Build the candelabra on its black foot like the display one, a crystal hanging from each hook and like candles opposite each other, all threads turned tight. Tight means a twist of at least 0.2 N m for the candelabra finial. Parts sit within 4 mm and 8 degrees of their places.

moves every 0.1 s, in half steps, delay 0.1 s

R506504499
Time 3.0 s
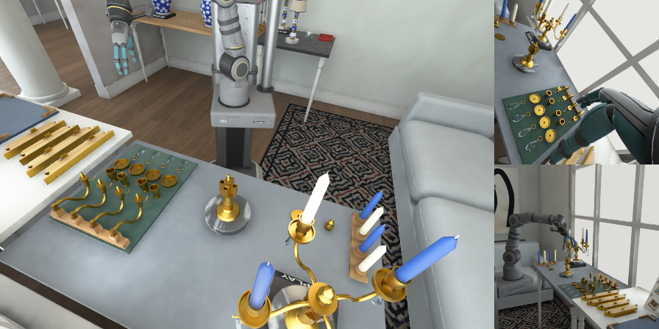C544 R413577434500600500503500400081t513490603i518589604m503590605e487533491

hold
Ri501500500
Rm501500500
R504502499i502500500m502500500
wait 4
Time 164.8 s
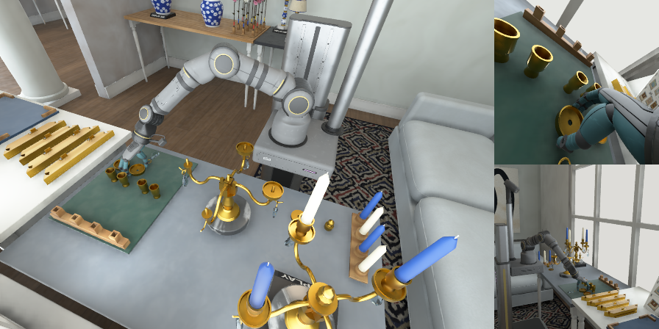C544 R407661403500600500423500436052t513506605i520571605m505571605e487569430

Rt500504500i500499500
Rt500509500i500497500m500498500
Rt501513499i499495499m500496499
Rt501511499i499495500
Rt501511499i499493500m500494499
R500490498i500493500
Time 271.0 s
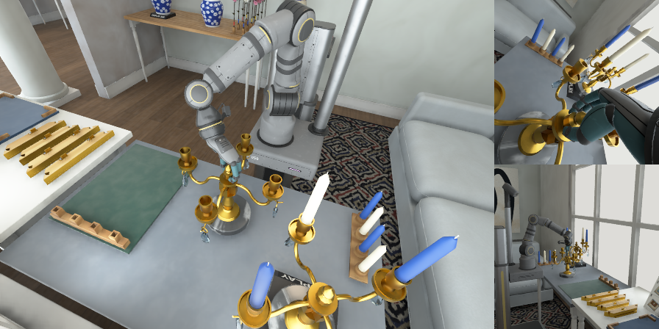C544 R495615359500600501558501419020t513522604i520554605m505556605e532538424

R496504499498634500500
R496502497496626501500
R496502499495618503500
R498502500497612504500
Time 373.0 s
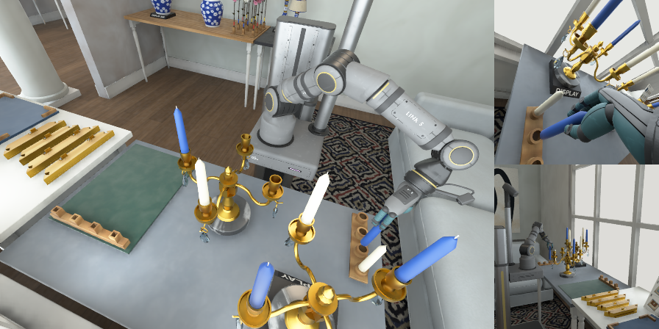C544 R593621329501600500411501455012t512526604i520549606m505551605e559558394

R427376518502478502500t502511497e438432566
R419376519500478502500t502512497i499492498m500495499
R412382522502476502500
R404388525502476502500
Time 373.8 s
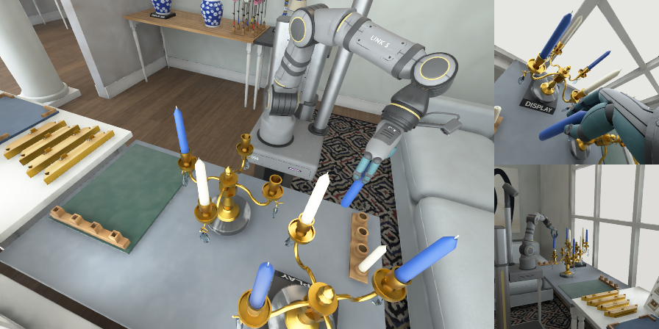C544 R566585336499600501425500434011t512526605i521549606m505551605e542539419

R364440533502476502500
R362448533500476500500
R362454533500478500500
R364464533500480502500
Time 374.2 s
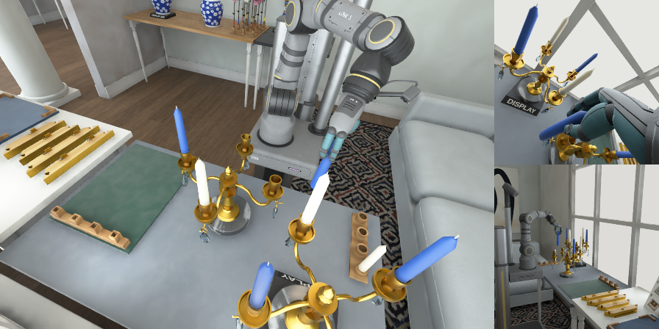C544 R545575341498600502434500424011t512526605i521549606m505551605e541537436

R383484530502484502500
R408506523502488502500
R441516514
hold
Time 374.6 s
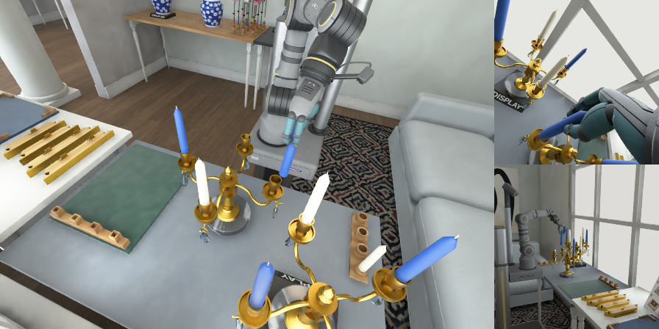C544 R528572346498600502441500419011t512526605i521549606m505551605e541537445

hold
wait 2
R498504500
R498504500500498500500
R498508500496498499500
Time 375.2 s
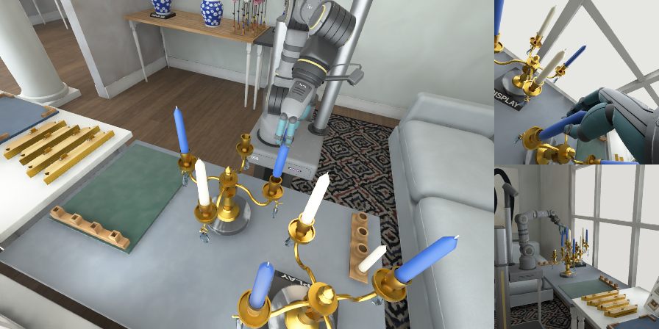C544 R525574346497600502442500419011t512526605i521549606m505551605e541537446

R498514502492498499500
R497522504492500499500t503512496m500495497
R498524502
R498526502496500499500
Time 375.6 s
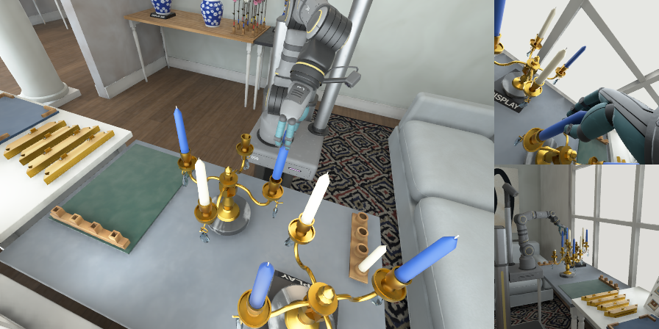C544 R525575347498600499443498418011t512526604i521549606m506550605e542538448

R498526500
R498526500
R498526500
R498526500
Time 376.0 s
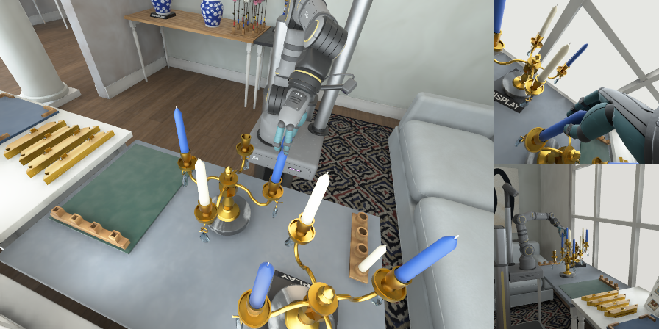C544 R525579347498600497443497418011t512526604i521549606m506550605e542538449

R498526500
R496522499
hold
hold
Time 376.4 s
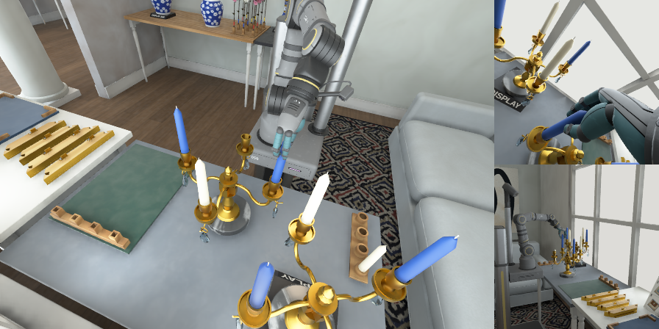C544 R525583347498600497443496418011t512526604i521549606m506550605e542538449

R498504500
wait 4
R498504498
hold
hold
hold
R498504500t502509498i498494498m499497499
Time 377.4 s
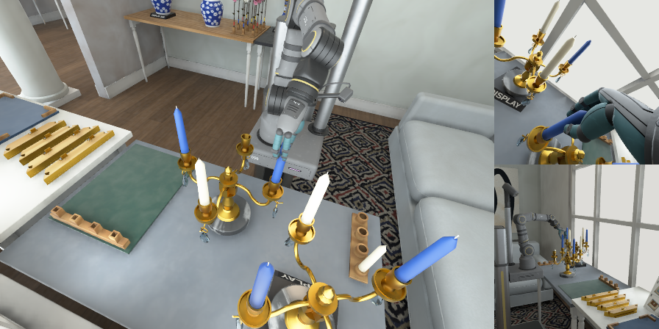C544 R525583347498600497443497418011t512526604i521549606m506550605e542538449

Rt501503499i499498499m500499499
R498504500500502500500t500499500i500501500m500501500
R498500500t500499500i500501500
R498480500t500499500i500502500m500502500
R498456500500500500500t500498500i500502500m500503500
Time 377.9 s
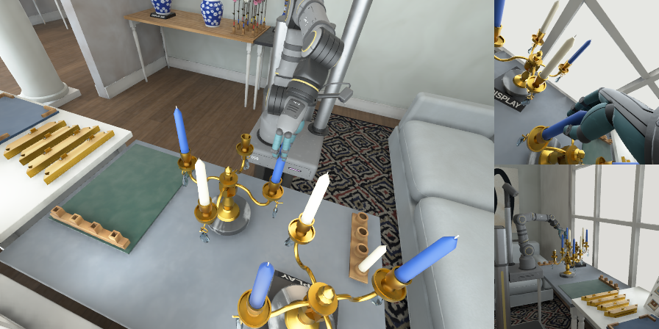C544 R525583347498600497442496418014t512524604i521550606m506552605e542538449

R498430498500498500500t500494500i500507500m500506500
R502416498500494500500t501493500i499511499m500507500
R520410501500482500500t501496500i499508499
R544414506502470500500
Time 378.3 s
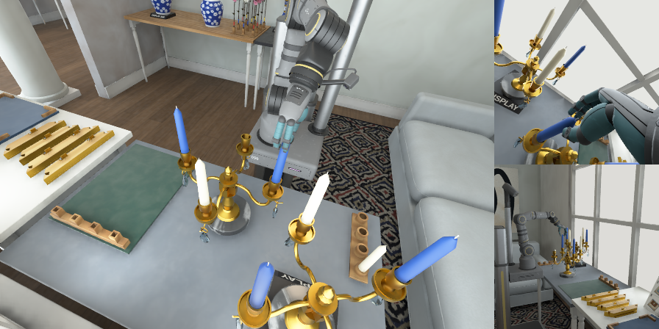C544 R525574346498600497443496418025t512519605i521557606m506557605e542538449

R573438510502458500500
R593466511502452500500
R604492507500450498500t500501500
R605508501500450498500
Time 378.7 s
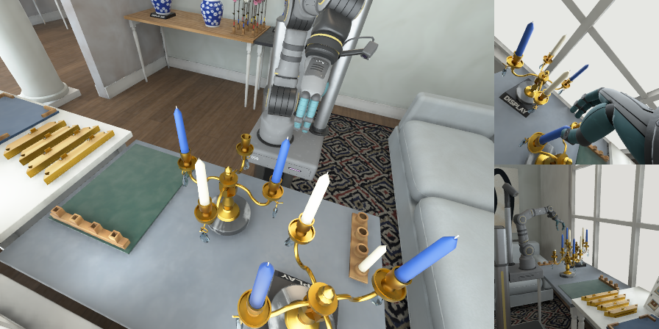C544 R534563348498600498459497409030t513518604i520561605m506560605e541538450

R600518494502450498500
R595524487502450498500
R590528480502450498500
R587532474500450498500
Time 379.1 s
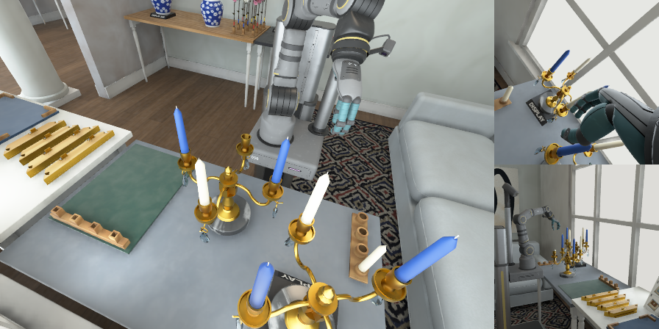C544 R551564348499600498485498401029t513518604i520561605m506560605e540538450

R581536469500452498500
R574542464500452500500
R568548459500452500500
R563554456500450500500
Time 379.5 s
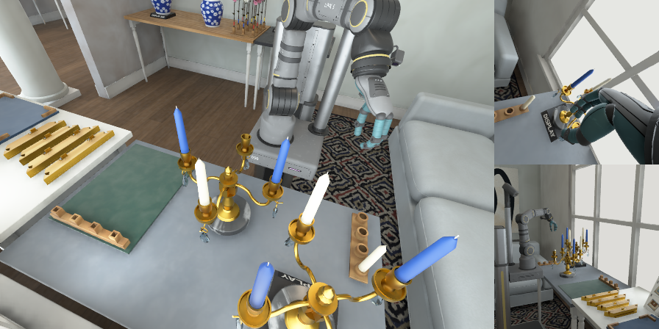C544 R564569343500600498511498401029t513518604i520561605m506560605e539537445

R557560456500450498500
R551564457502450498500
R545568456502450498500
R541570455500450498500
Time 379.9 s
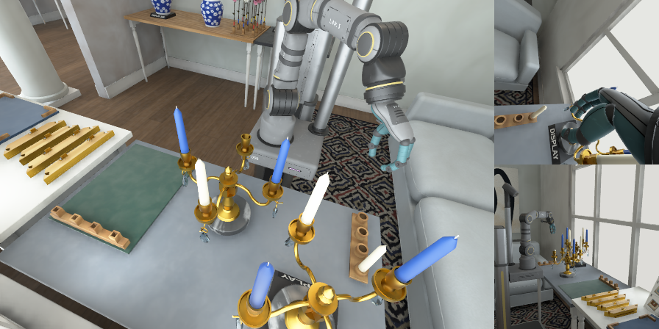C544 R574577337500600499538499407029t513518604i520561605m506560605e539537435

R537574453500452500500
R535578452500452500500
R533582452500452500500
R531586454500450500500
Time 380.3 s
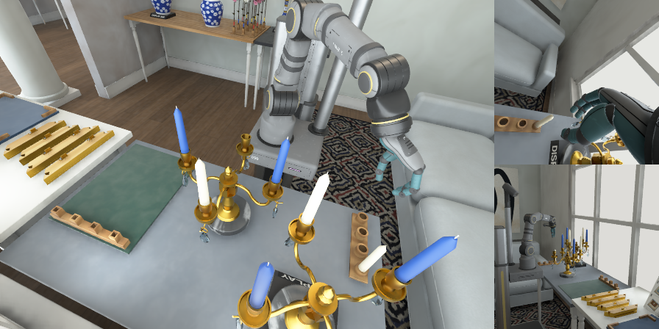C544 R581588330500600500561500421029t513518604i520561605m506560605e540538424

R529590454500450498500
R529594454500450500500
R527600453500450500500
R527604455500452500500
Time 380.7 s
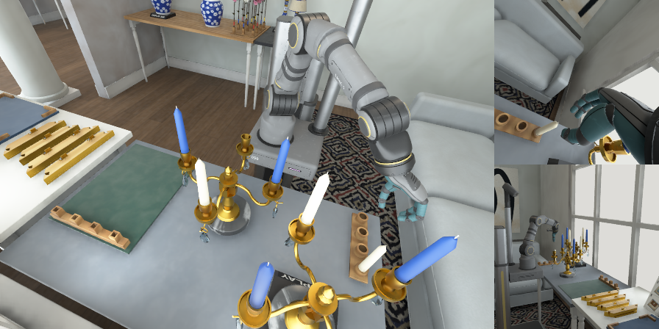C544 R586602322500600500580500440029t513518604i520561605m506560605e541543409

R519602462500458500500
R514592474500466498500
R506566485
hold
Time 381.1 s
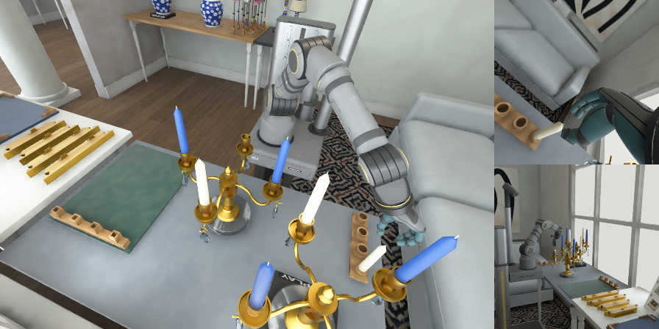C544 R589617316499600501592501461029t513518604i520561605m506560605e541552395

R498514498498496500500
R498504500
hold
hold
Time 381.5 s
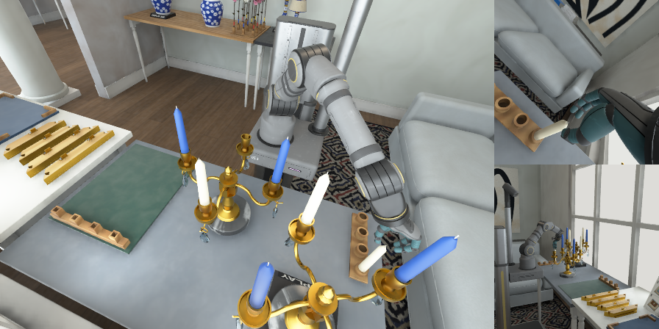C544 R590622315500600500594500465029t513518604i520561605m506560605e540555392

R498524502
R498546502
R498562502
R500564502
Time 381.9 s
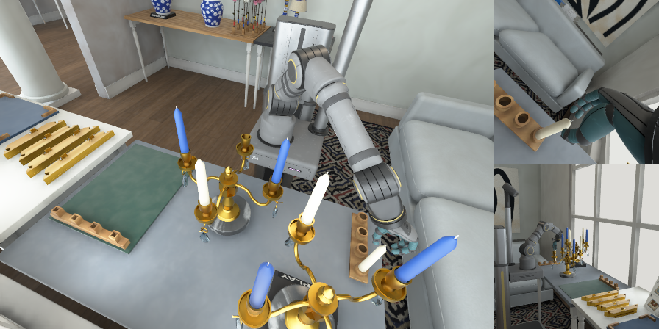C544 R590626315500600500594500465029t513518604i520561605m506560605e540555392

R500556502
R500546502
R498530500
hold
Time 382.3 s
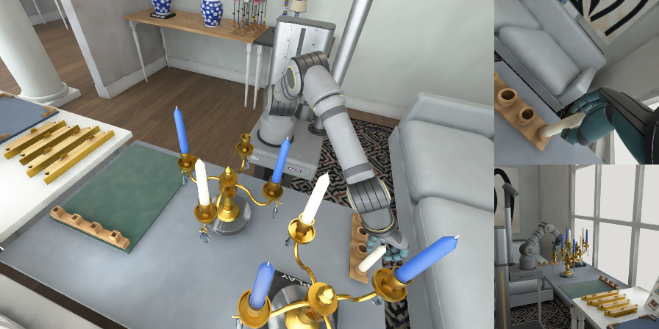C544 R590634315500600500594500465029t513518604i520561605m506560605e540558389

hold
hold
R498502502
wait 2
Rt500505500i500495500m500496500
hold
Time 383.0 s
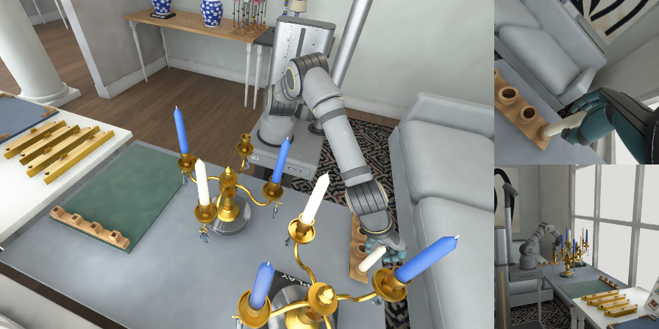C544 R590635315500600500594500465029t513518604i520561605m506560605e540558389

Rt500505500i500495500m500496500
Rt500504500i500495500m500496500
Rt500504500i500495500m500496500
Rt500504500i500495500m500496500
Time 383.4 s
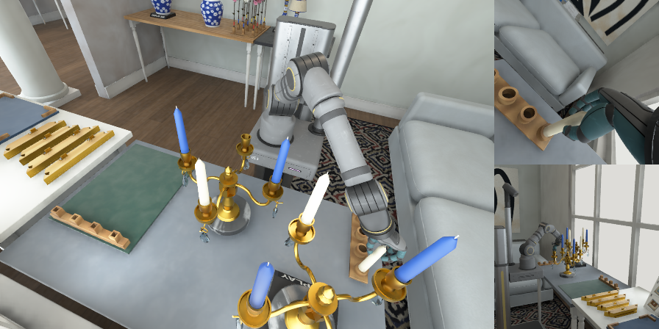C544 R590635315500600500594500465018t513524605i520555605m506555605e540558389

Rt500504500i500495500m500495500
Rt500501500i500499500m499500500
Rt500505498i499498499m500499499
Rt501510497i499497498m500497498
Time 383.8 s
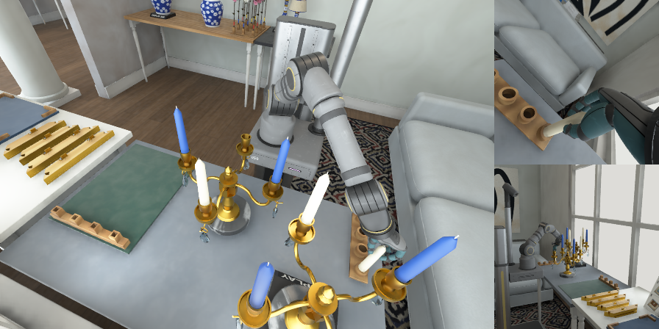C544 R590635315500600500594500465014t513525605i520551606m505553605e540558389

Ri499496498
Rt500507498
hold
hold
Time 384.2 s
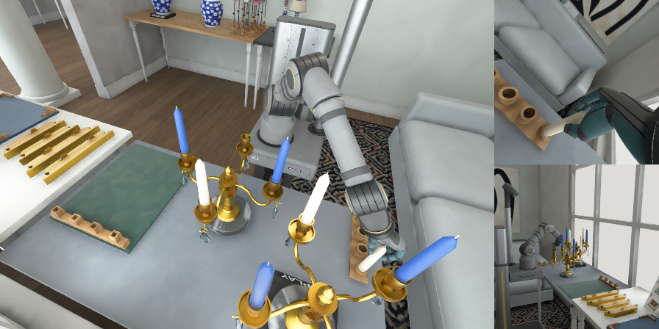C544 R590635315500600500594500465012t513527604i520551605m506553605e540558389

R498494500t501507498
R498482500
R498466500
R498454500
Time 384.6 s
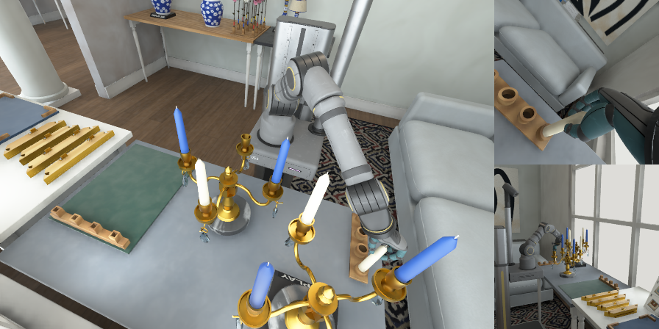C544 R590634315500600500594500465012t513527604i520551605m506553605e540558389

R491438507
R477420519500504500500
R461404535
R444394551500506500500
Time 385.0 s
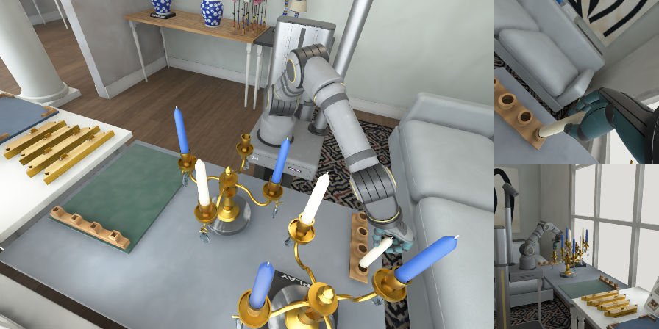C544 R588624316500600500594500465012t513527604i520551605m506553605e539555392

R433392559500508500500
R426394566500508500500t501508497
R419396571500508500500t501510497i499496499m499495498
R417400575500508500500i499495499
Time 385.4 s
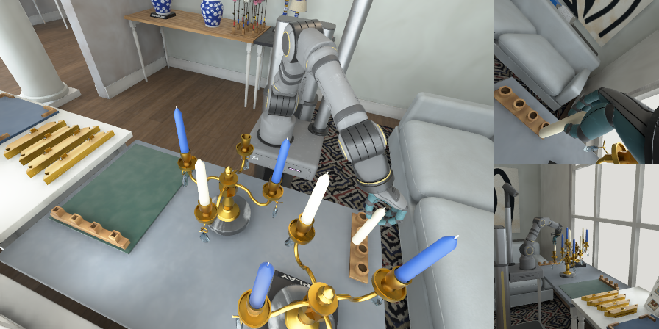C544 R579607325500600499592500461012t513527604i520551605m506553605e536545405

R412408578500508500500
R408414582500508500500
R403424585500510500500
R401430589500510500500
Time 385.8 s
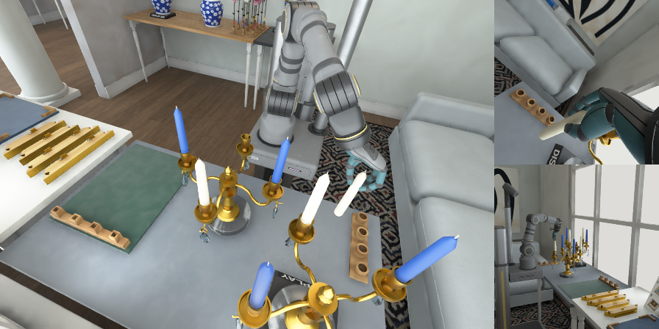C544 R565592337500600498590499457012t513527604i520551605m505552605e536538422

R398440591500510500500
R394448592502508500500
R392454594502508500500
R389460595502508500500
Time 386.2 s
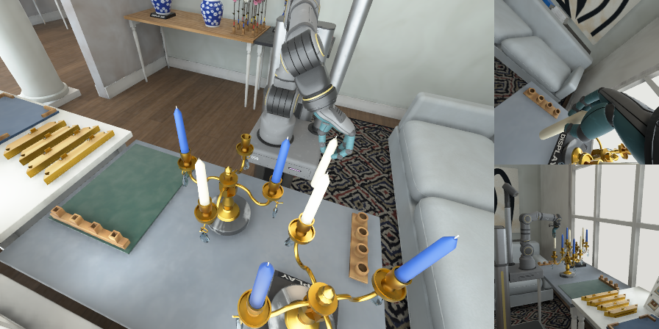C544 R549582351500600498588499452012t513527604i520551605m505552605e539537437

R389464597500510500500
R389468597500510500500
R389470597500510500500
R389472597500508502500
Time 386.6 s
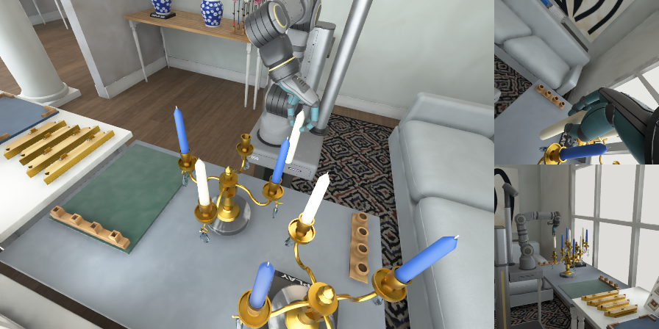C544 R533576366500600497585499447012t513527604i520551605m505552605e543538448

R389474597502508502500
R389478597502506502500
R399492589502506500500
R413510574
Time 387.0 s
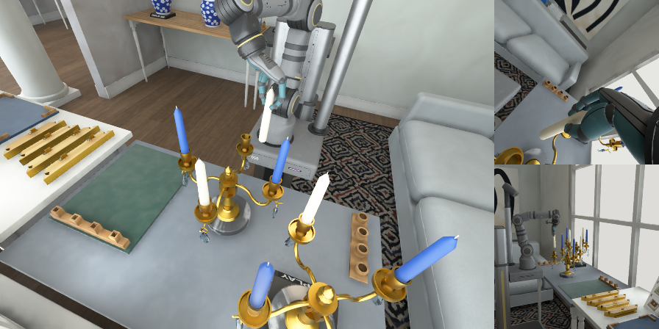C544 R516571382499600497583499444012t513527604i520551605m505552605e544539452

R438520552502504500500
R464518529
R482512512
Rt500506499i500496499m500497499
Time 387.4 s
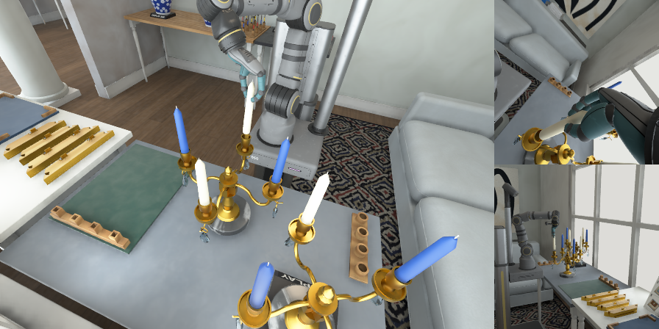C544 R507573390499600497582499442012t513527604i520551605m505552605e544538452

hold
hold
R498512500498500498500i499497499
R498522500499500496500
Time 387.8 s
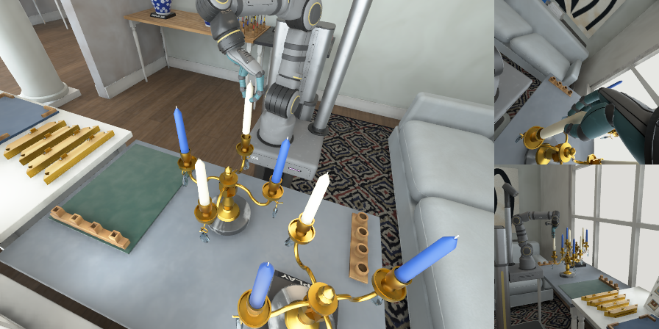C544 R506573390499600498582499442012t512527605i520550605m505552605e544538452

R498528500
R498528500498500498500
R498526498
R498526498
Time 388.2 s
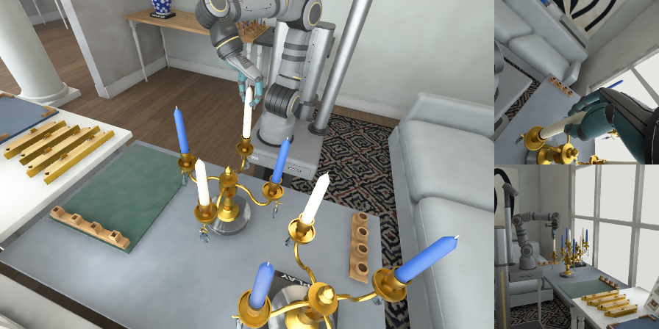C544 R506577390501600497582497442012t512527605i520551605m505552605e544538452

R498526498
R498526498
R498526498
R500526498
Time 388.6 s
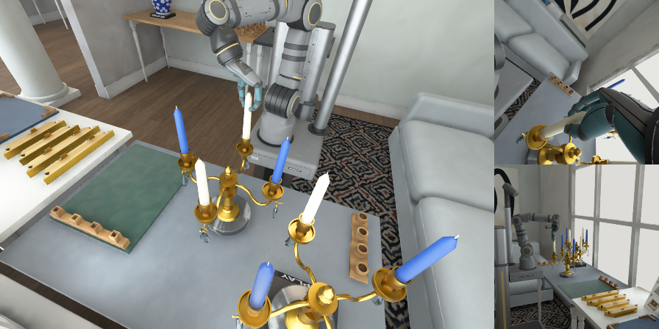C544 R506581390501600496582497442012t512527605i520551605m505553605e544538452

hold
hold
R498506498
hold
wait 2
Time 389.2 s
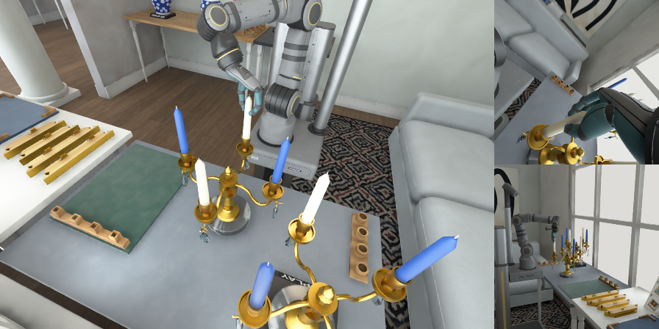C544 R506583390501600496582497442012t512527605i520551605m505553605e544538452

Rt501503499i500498499m500498499
Rt500501500i500500501m500499500
Rt500499500i500501500m500501500
R498500500t500498500i500502500m500502500
R498478500t500498500i500503500m500503500
R498454500t500497500i500503500m500503500
R498432498t500493500i500507500m500507500
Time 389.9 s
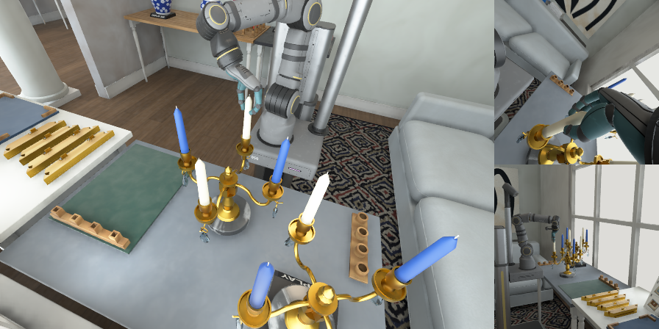C544 R506582390501600496582497442018t512524605i520554606m505555605e544539452

R498422498t500494500m500505500
R498412498
R498404500
R500406500
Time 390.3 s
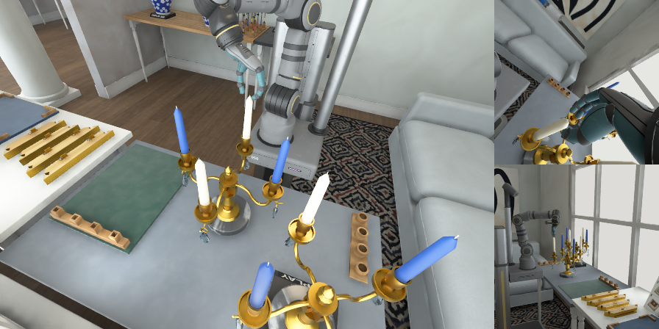C544 R506569390501600496582497442029t512518605i520560606m505560605e543538451

R500414500
R500430498
R498444498
R498460498
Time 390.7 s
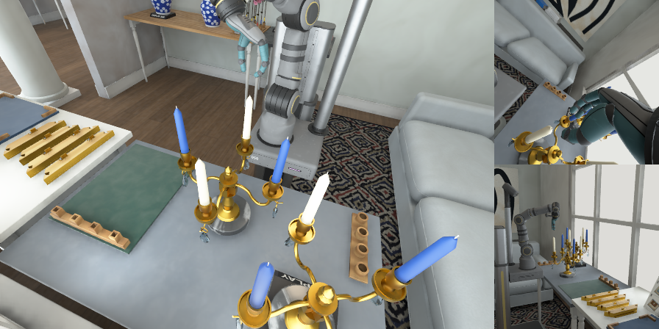C544 R506555390501600496582497442030t512518605i520560606m505560605e541538448

R498474500
R498488500
hold
hold
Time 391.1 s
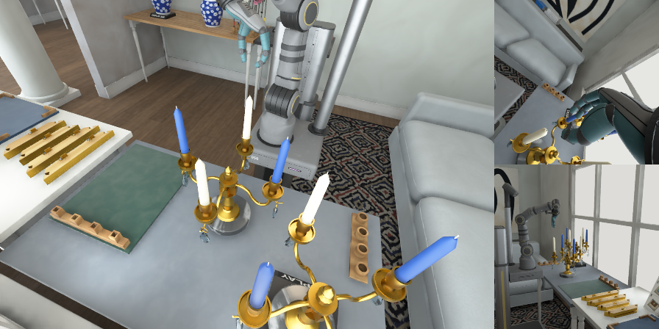C544 R506550390501600496582497442030t512518605i520560606m505560605e539537446

hold
hold
hold
hold
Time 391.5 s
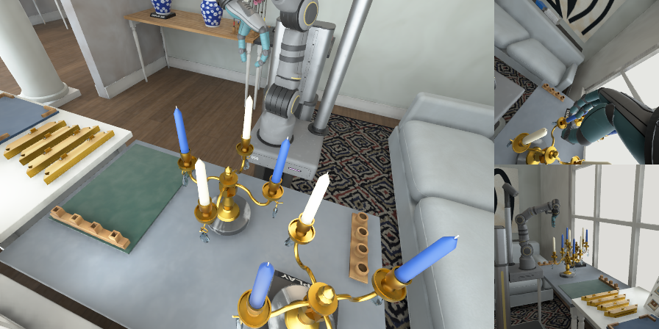C544 R506550390501600496582497442030t512518605i520560606m505560605e539537446

hold
hold
hold
hold
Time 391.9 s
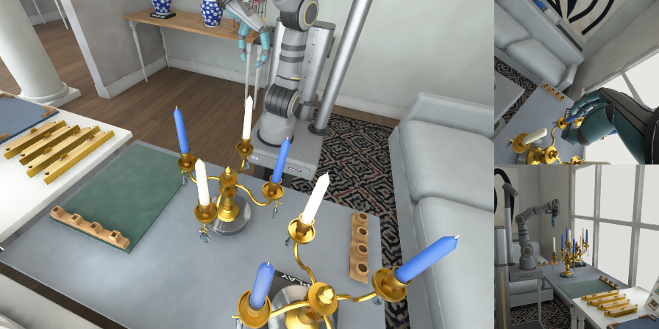C544 R506550390501600496582497442030t512518605i520560606m505560605e539537446

done
